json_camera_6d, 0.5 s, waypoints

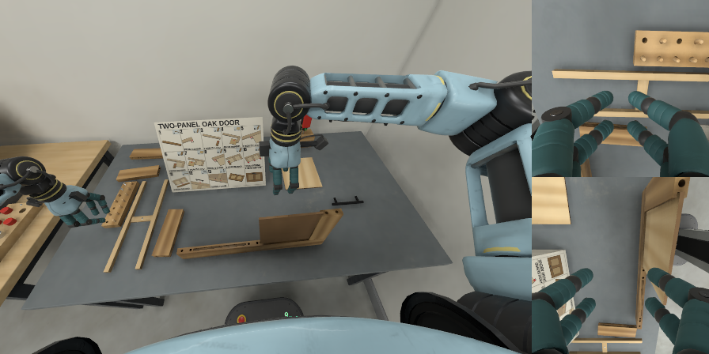R 39 4 460, 0 62 78, 11 78 -62, 56, tips 19 -36 131, 19 36 131, -19 36 131, -19 -36 131. L -544 126 572, 10 62 78, -11 -77 62, 15, tips 19 16 131, 19 -15 131, -19 -15 131, -19 16 131. Base. Camera 667, 0 -63 -78
{"right": {"position": [0.039, 0.004, 0.460], "rotation": [0.994, -0.086, 0.065, 0.108, 0.777, -0.620], "gripper": 0.056, "thumb": [0.019, -0.036, 0.131], "index": [0.019, 0.036, 0.131], "middle": [-0.019, 0.036, 0.131], "ring": [-0.019, -0.036, 0.131]}, "left": {"position": [-0.544, 0.126, 0.572], "rotation": [-0.989, 0.149, 0.013, -0.108, -0.774, 0.624], "gripper": 0.015, "thumb": [0.019, 0.016, 0.131], "index": [0.019, -0.015, 0.131], "middle": [-0.019, -0.015, 0.131], "ring": [-0.019, 0.016, 0.131]}, "base": [0.000, 0.000, 0.000]}

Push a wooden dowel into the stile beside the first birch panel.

{"right": {"position": [0.039, 0.003, 0.460], "rotation": [0.994, -0.085, 0.066, 0.108, 0.777, -0.620], "gripper": 0.056, "thumb": [0.019, -0.036, 0.131], "index": [0.019, 0.036, 0.131], "middle": [-0.019, 0.036, 0.131], "ring": [-0.019, -0.036, 0.131]}, "left": {"position": [-0.544, 0.126, 0.572], "rotation": [-0.989, 0.148, 0.012, -0.108, -0.773, 0.625], "gripper": 0.014, "thumb": [0.019, 0.016, 0.131], "index": [0.019, -0.015, 0.131], "middle": [-0.019, -0.015, 0.131], "ring": [-0.019, 0.016, 0.131]}, "base": [0.064, 0.084, -0.005]}
